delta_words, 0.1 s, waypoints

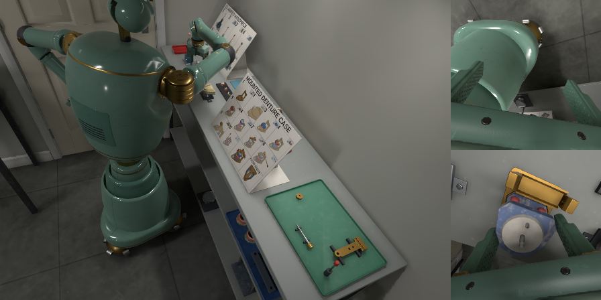R -60 812 1403, 4 100 4, 84 -1 -55, 75. L -606 1094 1155, 19 96 -19, 22 15 96, 110. Base. Camera 1744, 8 72 68, 99 -11 0

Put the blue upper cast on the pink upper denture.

R left 1 down 6 close 10 L near 1 tipaway 0 B501500500
